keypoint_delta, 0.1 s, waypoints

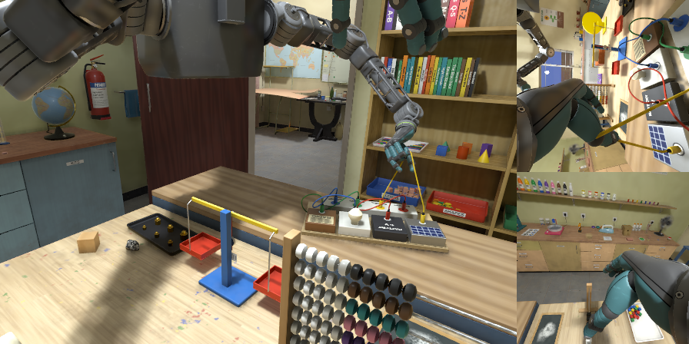R 127 -27 369, 39 89 22, 53 -1 -85, 96, tips 15 -12 123, 21 106 124, 4 106 125, -13 107 122. L 467 312 966, 23 69 -68, 92 6 38, 28, tips 22 -16 125, 15 -75 125, 7 -43 74, -10 -40 66. Base. Camera 539, 1 33 95, 100 -2 0

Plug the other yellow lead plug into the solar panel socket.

R502501500499499501499499501 L503493499498500499506502503t487498498i500500500m500500500r500500500 B500500499
